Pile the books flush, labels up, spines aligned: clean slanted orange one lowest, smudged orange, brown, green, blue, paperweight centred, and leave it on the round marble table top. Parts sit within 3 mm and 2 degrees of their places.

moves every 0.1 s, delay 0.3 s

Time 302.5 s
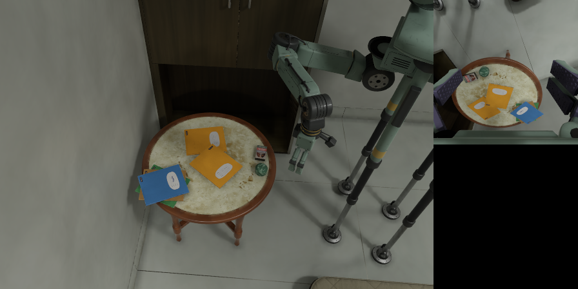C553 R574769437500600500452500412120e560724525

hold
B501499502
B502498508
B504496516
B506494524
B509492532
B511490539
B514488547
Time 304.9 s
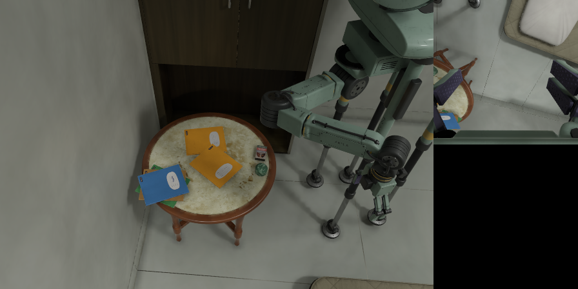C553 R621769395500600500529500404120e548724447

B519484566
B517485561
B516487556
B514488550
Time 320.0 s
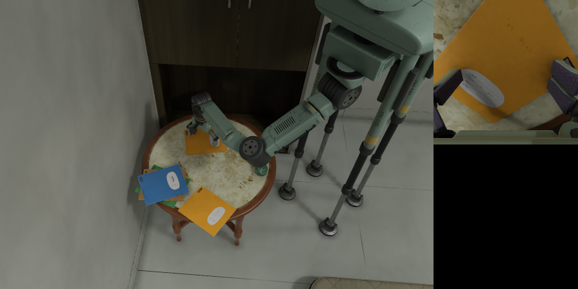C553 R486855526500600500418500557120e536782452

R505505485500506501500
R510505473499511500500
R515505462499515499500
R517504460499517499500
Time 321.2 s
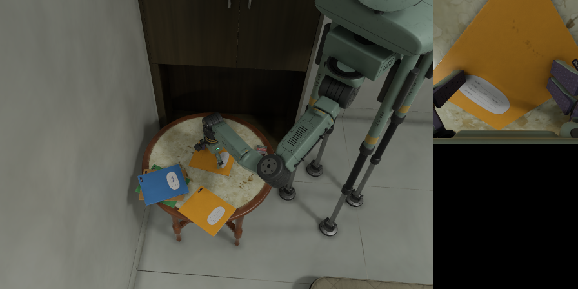C553 R497858499498600501453498588120e550778428

R525504457498513499500
R531504458498509499500
R536504461498506499500
R539504465
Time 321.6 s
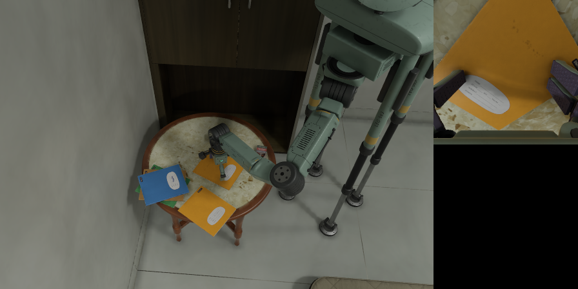C553 R505858484499600502475498597120e560773417

R542505466
R544505467
R544505467
R537505471498501498500
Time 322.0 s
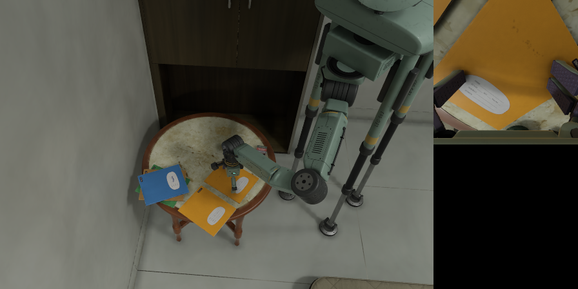C553 R518858469498600502482498598120e576767407

R528505478
R516505487
hold
hold
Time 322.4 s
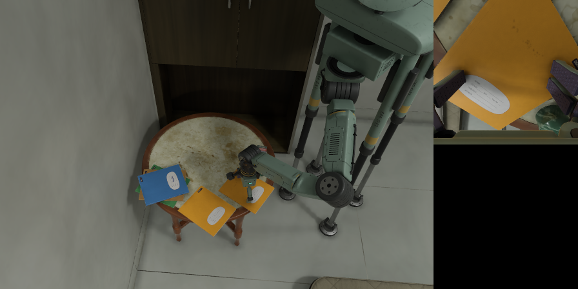C553 R533858458499600502482498598120e593761400

hold
R511487491503498502490
R520472486508496505490
R523472484514493510471
R524484486518492511465
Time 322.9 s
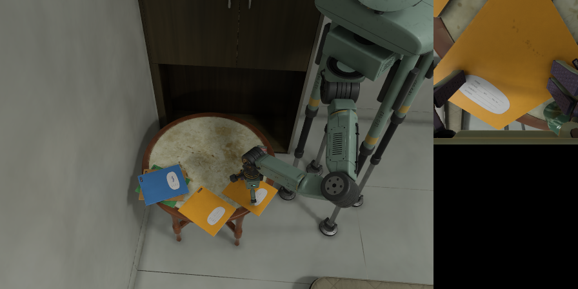C553 R536858456499600502482498598120e596759399

R524492486520491512500
R523494486521491513471
R521496487521491513500e565498526
R520498486521491513481e561509532
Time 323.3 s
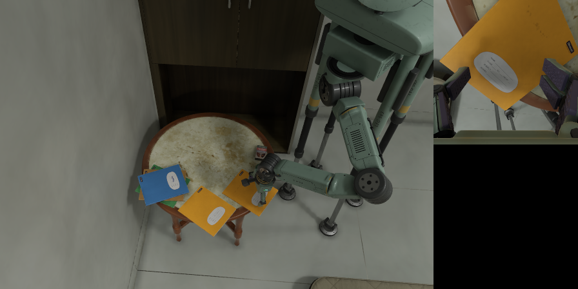C553 R544849451487597519476478595099e623751398

R518500488520491512500e554523537
R516502489520491512491e547535542
R514504491520492513500
R513506491521491513487
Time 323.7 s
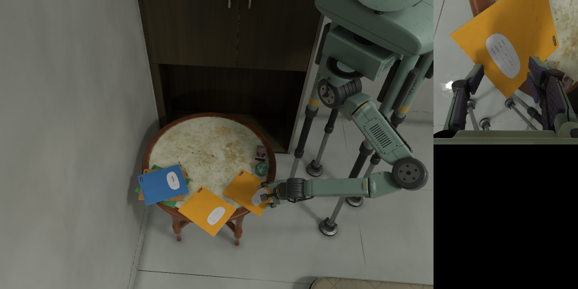C553 R553847445466584543471447580063e651750408

R511509492520491513500
R510511493520491513488
R509512494520492513500
R508512493521491513489
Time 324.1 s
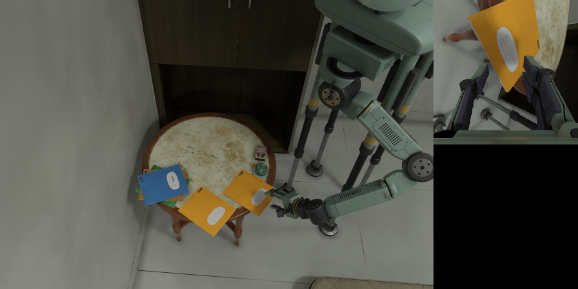C553 R559848441447561558474422557050e668765426

R507513494521491513500
R504513496520491512491
R495512503517493511500
R486511510515494509495
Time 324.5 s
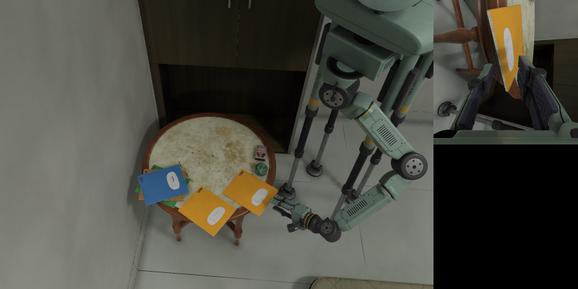C553 R563853438430531564484406529035e669783440

R480507515509496505500
R480503515504498502500
R487500509
R495500504
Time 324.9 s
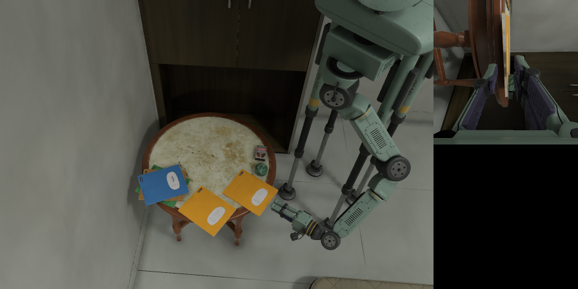C553 R562857438420503560499400503023e662797448

hold
hold
R501500499500500500492
R501500499500500500477
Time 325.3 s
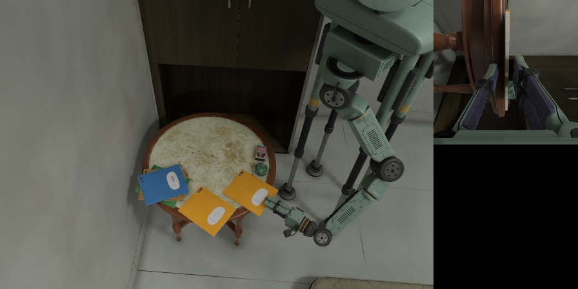C553 R556858442419499559501400499023e659800450

hold
hold
hold
hold
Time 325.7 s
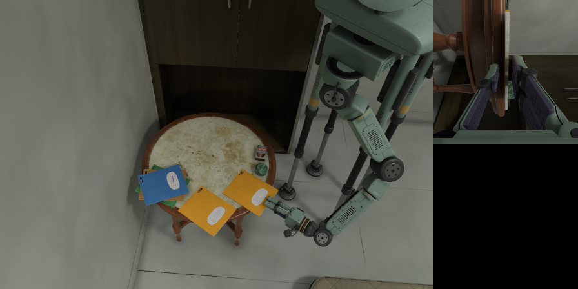C553 R557858442419499559501400500017e659800450

hold
hold
hold
R499498499
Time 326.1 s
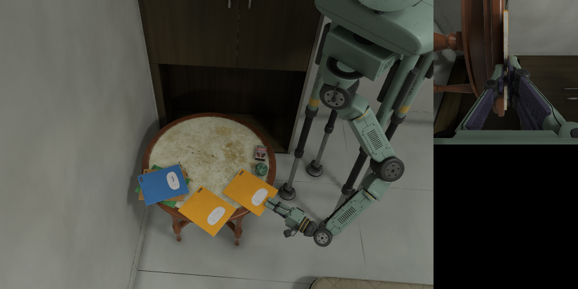C553 R557858442419499559501400499005e660800450

R492488494e501498497
R481477488499501500500e498497492
R467480481
R457491475
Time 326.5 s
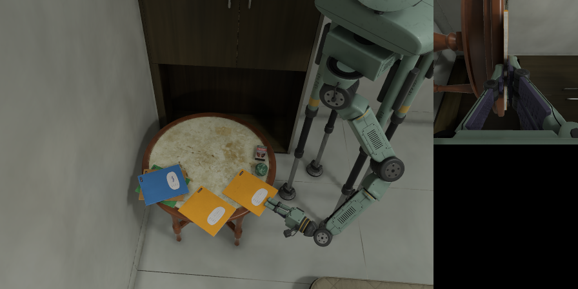C553 R556858442419500559500400500004e660799450

R452499472501500500500
R452500471501500500500
R451500470
R451501470500500500500
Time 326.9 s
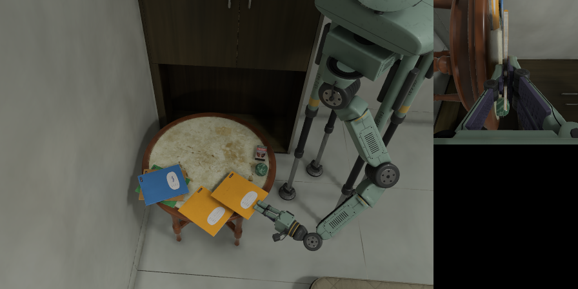C553 R542851434420500560500400500004e653800443

R456503473
R463506477
R477512486
R490515494
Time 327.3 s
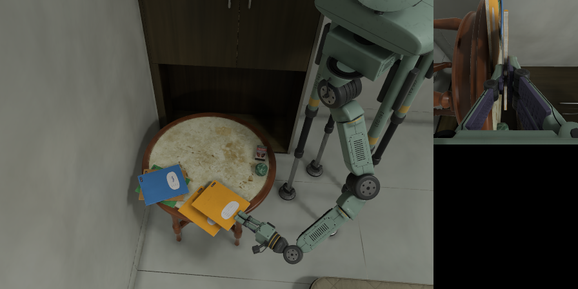C553 R523852422421500561500400500004e634803432

R498511498
hold
hold
hold
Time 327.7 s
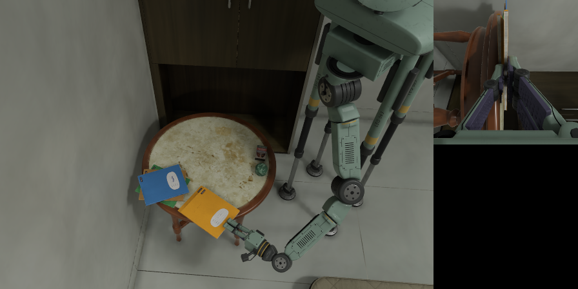C553 R515856417421500561500400500004e620804427

R500500500500501500515
hold
hold
hold
hold
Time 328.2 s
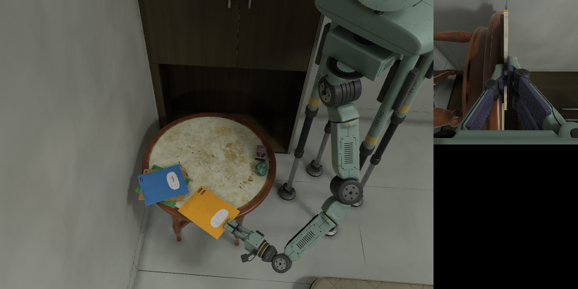C553 R514857417421500561500400500004e619804428

hold
hold
hold
hold
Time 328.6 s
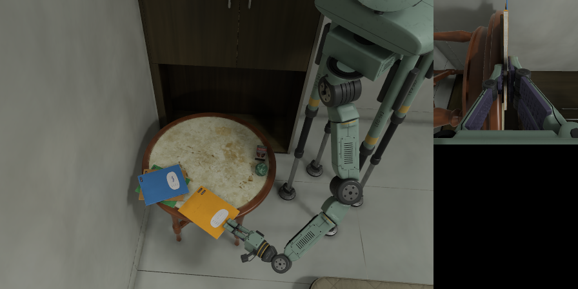C553 R514857417421500561500400500010e618804427

hold
R506499495499499499509
R517495487497499497500
R520486483493500491517
R514474487488500483500
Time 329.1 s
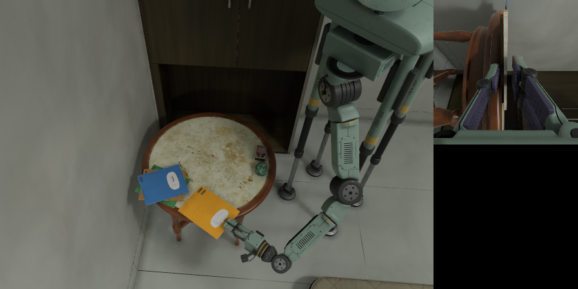C553 R515857417421500561500400500019e618804427

R503469491483499478513
R489473492481498475500
R473483491481498474513
R456492489482498473500
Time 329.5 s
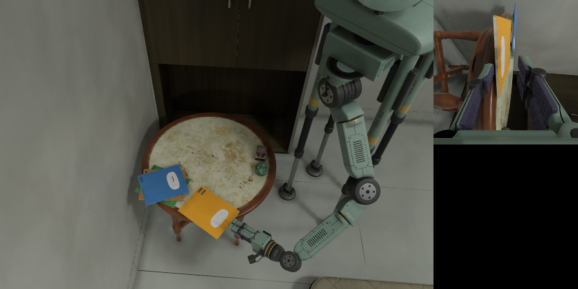C553 R521849411422521559483402512038e630797423

R444498491482497473515
R438502502482497474500
R440502515484496476518
R441501528486495478500
